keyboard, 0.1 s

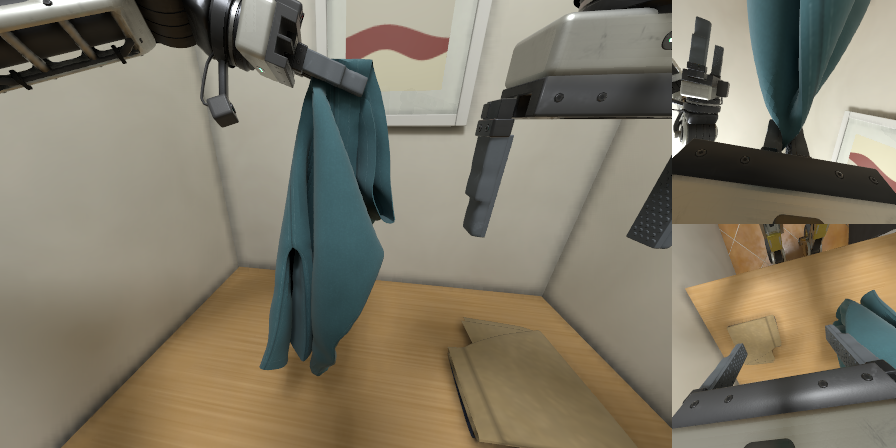R 173 67 159, 0 100 0, -99 0 15, 110. L 22 -48 318, 93 34 10, -10 0 99, 7. Base. Head 9 23. Camera 544, 0 39 92, 100 0 0

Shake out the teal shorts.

-
